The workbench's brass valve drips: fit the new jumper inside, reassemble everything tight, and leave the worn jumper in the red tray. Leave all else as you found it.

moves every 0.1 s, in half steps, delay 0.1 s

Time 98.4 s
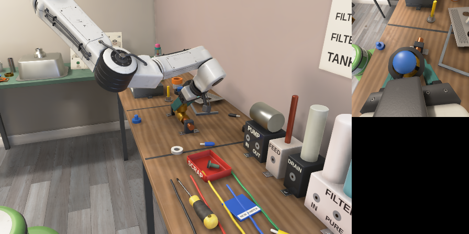C525 R502608507453571553575500566057e460550429

R498500500500500500460
R500500500500500500460
R500500500500500500490
R500500500500500500490
R500500502500506500490
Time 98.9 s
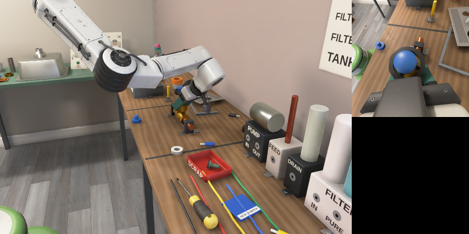C525 R502608507453571553575500566045e459550428

R500500502500516500500
R502502502500532500500
R502502502500552500500e425546470
R504502501500570500500
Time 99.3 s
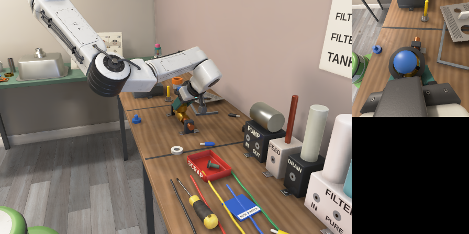C525 R503608507463571560585500553045e455552426

R506502501500582500500
R506504501500586500500
R506504499500588500500e361576533
R506504497500588500500
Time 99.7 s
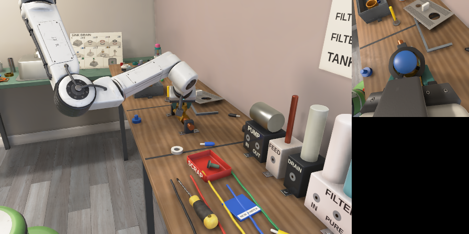C525 R504608507497571570600500505045e432565422

R506504497500586500500
R505504495500584500500
R505502495500586500500e419530561
R505502493500586500500
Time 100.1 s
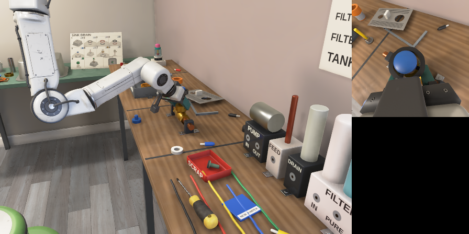C525 R506609507543571556579500439045e406579436

R503502494500586500500
R503502492500588500500
R501502492500588500500
R501500492500588500500
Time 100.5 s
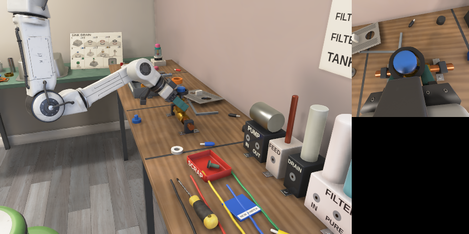C525 R506609506568571519527500404045e397582448

R499500492500588500500
R499500492500588500500
R497500492500588500500
R495500493500590500500
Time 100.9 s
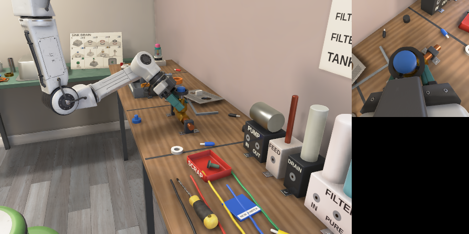C525 R506609504566571475465500406045e402584466

R495502493500590500500
R493502493500588500500e556468616
R493502495500588500500
R491502495500584500500
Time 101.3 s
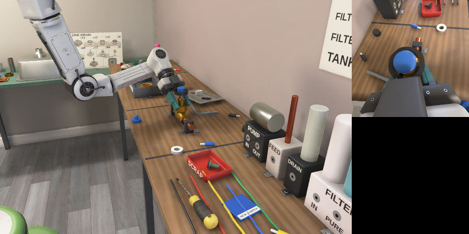C525 R505609503538571441416500446045e413580489

R492502497500578500500
R494502499500562500500
R496500499500542500500
R496500499500522500500
